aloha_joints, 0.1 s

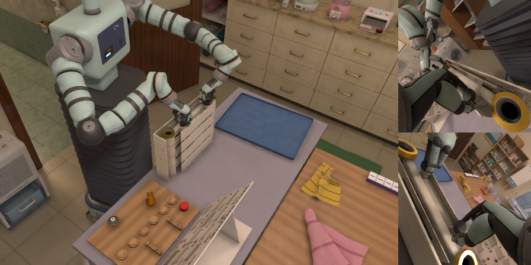R joints 46 49 -46 121 72 -108 95, 450 -150 1098, -1 -1 -100, 100 9 -1, 20, tips 13 16 105, 12 61 106, 6 38 53. L joints 72 23 -55 58 137 -105 -45, 491 14 1099, 0 1 -100, 53 85 1, 19, tips 12 -17 104, 13 -61 105, 5 -37 54. Torso joints 407. Base. Camera 821 -1034 1968, -23 68 -69, 93 36 4
[1.258, 0.401, -0.957, 1.007, 2.392, -1.831, -0.787, 0.24, 0.012, -0.017, 0.104, 0.013, -0.061, 0.105, 0.005, -0.037, 0.054, 0.810, 0.849, -0.794, 2.119, 1.255, -1.880, 1.664, 0.25, 0.013, 0.016, 0.105, 0.012, 0.061, 0.106, 0.006, 0.038, 0.053, 0.407, 0.000, 0.000, 0.000]

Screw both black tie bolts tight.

[1.170, 0.556, -0.971, 1.335, 2.086, -1.429, -0.390, 0.27, 0.012, -0.015, 0.104, 0.013, -0.063, 0.105, 0.005, -0.036, 0.060, 0.750, 0.932, -0.709, 2.057, 1.359, -1.481, 0.937, 0.28, 0.013, 0.014, 0.105, 0.012, 0.063, 0.106, 0.006, 0.037, 0.058, 0.408, 0.000, 0.000, 0.000]
